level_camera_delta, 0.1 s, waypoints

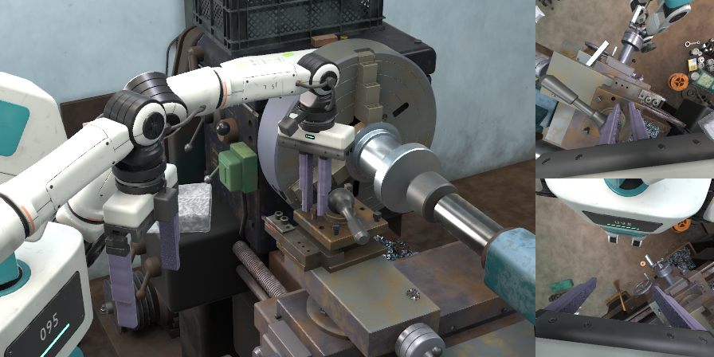R -169 730 1003, 0 100 0, 32 0 95, 128. L 79 840 1404, 0 100 0, -88 0 48, 19. Camera 1113, 0 49 87, 100 1 0

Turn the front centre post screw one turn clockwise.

R500500500 L499501500500500500500
